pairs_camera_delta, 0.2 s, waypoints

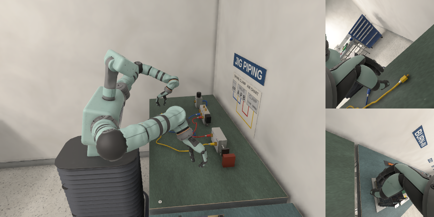R 140 214 824, 5 90 44, 75 26 -61, 25, tips 13 20 105, 17 58 105, 3 58 105. L -8 -32 1585, 6 90 43, 99 -11 11, 25, tips 13 -20 105, 18 -58 105, 3 -58 105. Base. Camera 781, -5 -90 -44

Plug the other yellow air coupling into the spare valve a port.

R: position x=+2 y=+3 z=-1 rotation rx=+0.1 ry=+0.0 rz=+0.2 grip=-1 thumb thumb_x=+0 thumb_y=+0 thumb_z=+0 index index_x=+0 index_y=+0 index_z=+0 middle middle_x=+0 middle_y=+0 middle_z=+1 | L: position x=+2 y=+1 z=-1 rotation rx=+0.0 ry=+0.0 rz=+0.1 thumb thumb_x=+0 thumb_y=+0 thumb_z=+0 index index_x=+0 index_y=-1 index_z=+0 middle middle_x=+0 middle_y=+0 middle_z=+0 | base forward=-9 left=+28 turn_left=+0.0
